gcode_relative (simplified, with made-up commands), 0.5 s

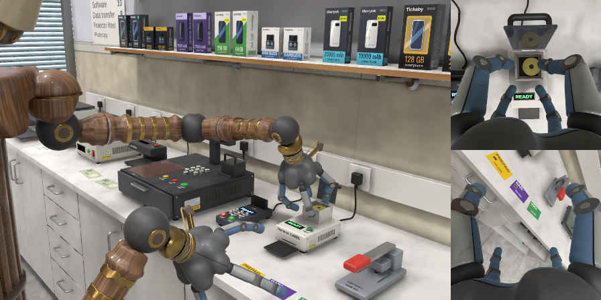R 652 -164 1010, 56 55 -62, 75 -65 10, 195, tips 0 -110 179, 109 0 179, 0 109 179, -109 0 179. L 850 296 1001, 33 32 -89, 94 -8 32, 73, tips 0 46 178, 47 0 179, 0 -46 179, -46 0 179. Camera 688 -1036 1531, -8 96 -26, 100 8 0

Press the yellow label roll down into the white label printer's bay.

T1 G91 G1 X-0.3 Y0.3 Z0.2
T2 G91 G1 X-18.2 Y14.4 Z-17.1 A-1.5 B1.4 C0.0 S73.5
